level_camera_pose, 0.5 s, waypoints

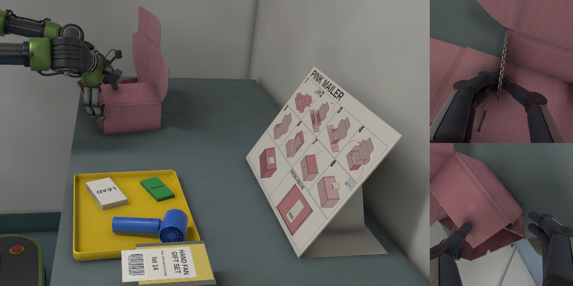R -262 485 1253, 19 89 42, -23 46 -86, 97, tips 0 -61 145, 12 54 147, -12 54 147. L -259 552 1502, 49 79 37, 61 0 -79, 0, tips 0 4 143, 12 -9 145, -12 -10 148. Base. Camera 584, 4 43 90, 100 -9 0
R434621563519589542477546414097t500500500i500500500m500500500 L435638626549579537561500421000t500500500i500500500m500500500 B500500500

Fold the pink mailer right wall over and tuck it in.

R432622565531587539454549426060t500525501i500484500m500483500 L435641625547580537560501420000t500479487i500519492m500523488 B500500499
